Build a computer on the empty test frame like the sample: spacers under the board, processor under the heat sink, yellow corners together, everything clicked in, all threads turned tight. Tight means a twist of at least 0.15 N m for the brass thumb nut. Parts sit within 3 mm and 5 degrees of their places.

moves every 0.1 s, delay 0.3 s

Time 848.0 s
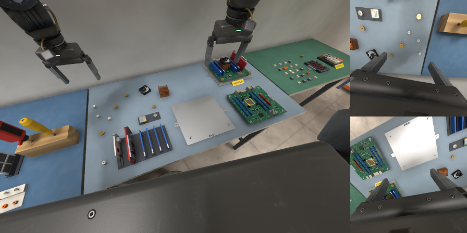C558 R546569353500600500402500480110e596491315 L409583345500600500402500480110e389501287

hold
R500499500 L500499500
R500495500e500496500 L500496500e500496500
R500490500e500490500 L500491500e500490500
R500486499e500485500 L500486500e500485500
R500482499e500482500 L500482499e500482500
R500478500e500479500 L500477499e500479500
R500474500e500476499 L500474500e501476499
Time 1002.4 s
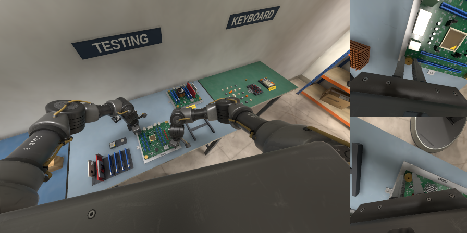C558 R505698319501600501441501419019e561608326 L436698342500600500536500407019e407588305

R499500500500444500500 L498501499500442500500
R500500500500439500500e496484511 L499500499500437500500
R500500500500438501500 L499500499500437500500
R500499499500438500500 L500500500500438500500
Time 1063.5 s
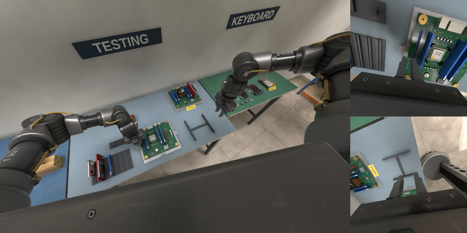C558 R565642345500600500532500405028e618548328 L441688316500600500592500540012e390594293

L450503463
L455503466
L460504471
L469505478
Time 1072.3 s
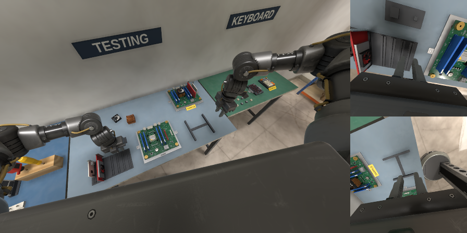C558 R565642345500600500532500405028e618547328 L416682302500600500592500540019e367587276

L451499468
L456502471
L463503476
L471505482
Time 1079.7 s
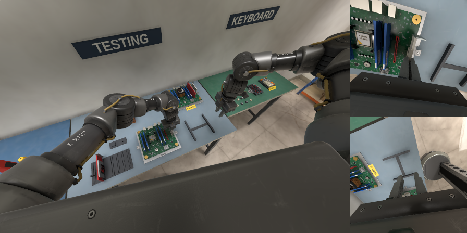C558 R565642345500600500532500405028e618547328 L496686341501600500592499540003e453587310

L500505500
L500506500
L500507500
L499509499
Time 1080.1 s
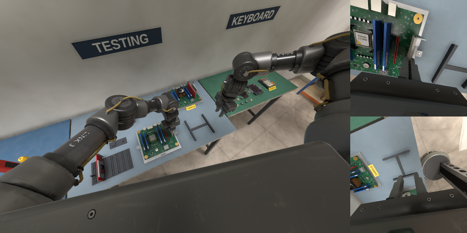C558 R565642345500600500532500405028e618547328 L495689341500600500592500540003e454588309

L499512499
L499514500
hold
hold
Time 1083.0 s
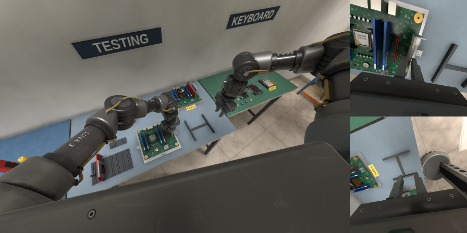C558 R565642345500600500532500405028e618547328 L495687340501600500592500540013e452587310

L479488489
L470496484
L462499479500500500518
L455500475
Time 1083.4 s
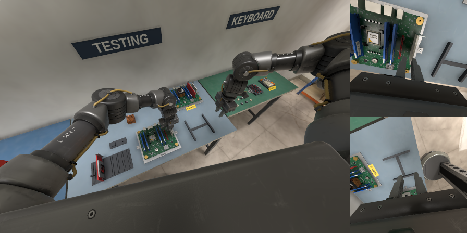C558 R565642345499600500532500405028e617547329 L490678338500600501592500539013e442583313

L449501471
L445502469
L445502468
L445501469
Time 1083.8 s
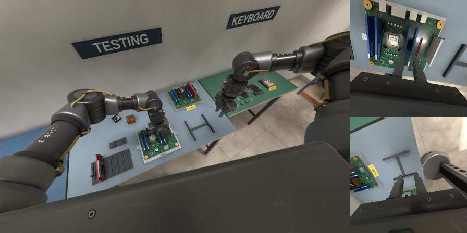C558 R565642345500600500532500405028e618547328 L473678328500600501592500540031e420584311

L445501469
L445501469
L444502468
L444502468
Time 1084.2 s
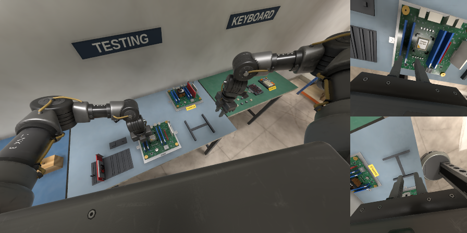C558 R565642345500600500532500405028e618547328 L450679315500600501592499540031e396584302

L445502469e451491462
L444501469
L445501470
L445501469
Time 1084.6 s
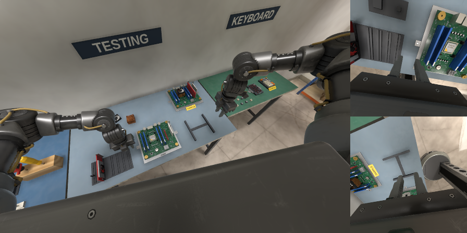C558 R565642345500600500532500405028e618547328 L430679304500600501592500539031e380583291

L448501470
L452501473
L460501477
L469502482
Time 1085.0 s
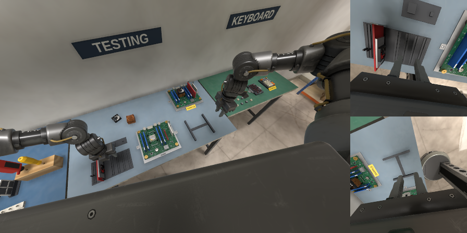C558 R565642345500600500532500405028e618547328 L407679291500600501592500540031e361578272

L477503487
L486505493
L492507496
L497506498
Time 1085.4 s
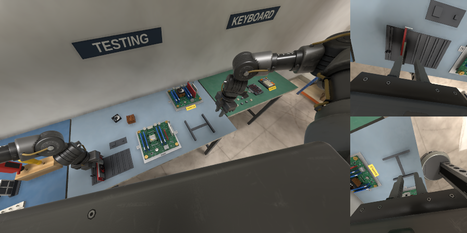C558 R565642345500600500532500405028e618547329 L391680282500600501592500540031e350574252

L499503499
hold
hold
L501508501499500500500e503503507
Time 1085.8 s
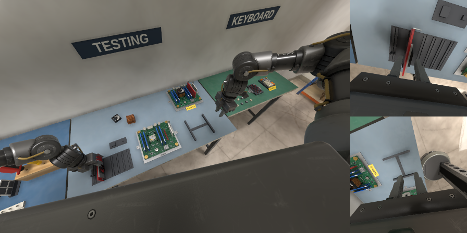C558 R565642345500600500532500405028e618547328 L389682281500600500592500539031e350575250

L502517501e506508510
L502521501
L501521500
L500519499
L500515499
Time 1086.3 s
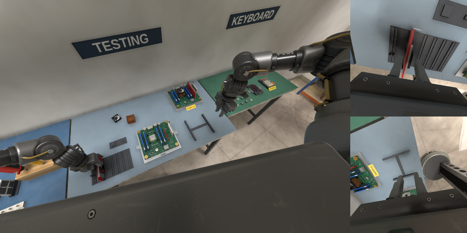C558 R565642345500600500532500405028e618547329 L389686281500600500592500540031e351576253

L500508500
hold
hold
L501500500500500500468
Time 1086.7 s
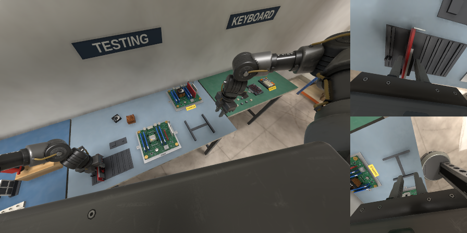C558 R565642345500600500532500405028e618547329 L389694281500600499592500539031e353581254

hold
hold
hold
hold
hold
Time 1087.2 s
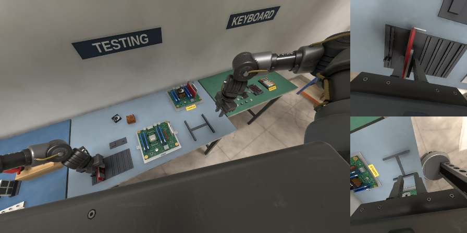C558 R565642345500600500532500405028e618547329 L389695281500600499592500540018e353582254

L500493500
L500485500501499500500
L501476500
L502471501
L508475504500500500500
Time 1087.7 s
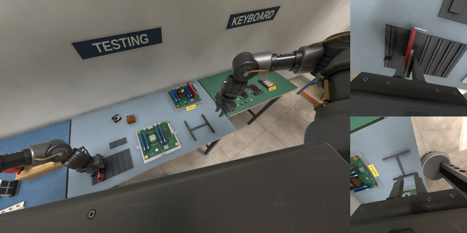C558 R565642345500600500532500405028e618547328 L389694281500600499592500540018e353581254

L513483508
L522489513
L529492517e514502532
L538494521
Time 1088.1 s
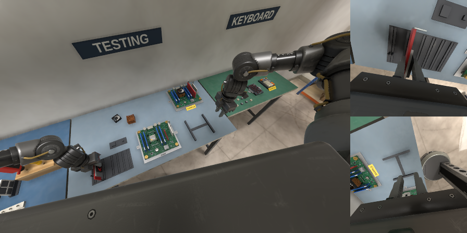C558 R565642345500600500532500405028e618548329 L391684282500600501591500540018e351576253

L544494526
L549494528
L553493530
L554493531e543504551
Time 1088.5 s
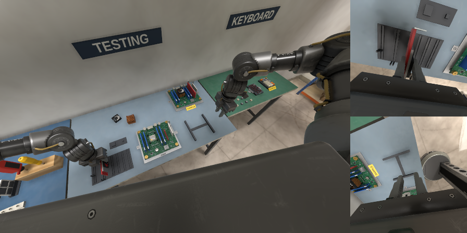C558 R565642345500600500532500405028e618547329 L404680289500600500592500540018e359578269

L553494531
L553494530
L554494531
L553496530
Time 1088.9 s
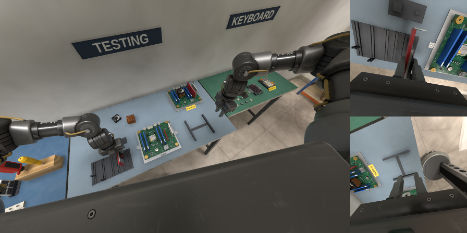C558 R565642345500600500532500405028e618547328 L426677302500600500592500540018e376580289

L553497530
L553499530
L553501531
L552503529e556499519
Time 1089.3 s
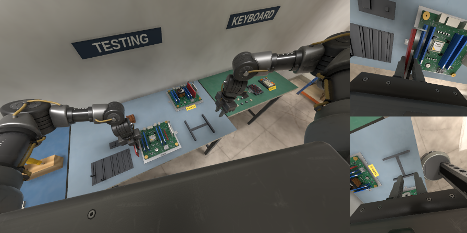C558 R565642345500600500532500405028e618547328 L447676315500600500592500540018e397582303

L551503528e556499515
L546503526
L539505522
L530510517
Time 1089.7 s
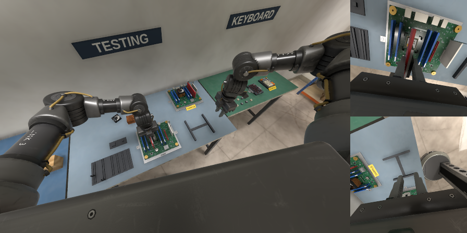C558 R565642345500600500532500405028e618547328 L469676327500600500592500540018e420582311

L522516513
L514519508
L507518505
L503512502
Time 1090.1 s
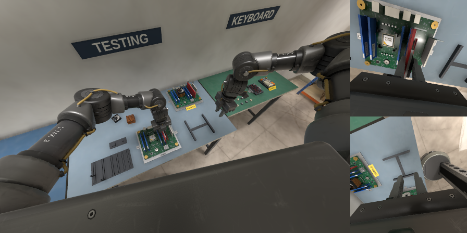C558 R565642345500600500532500405028e617547328 L483679335499600500592501540018e434583312

hold
hold
hold
hold
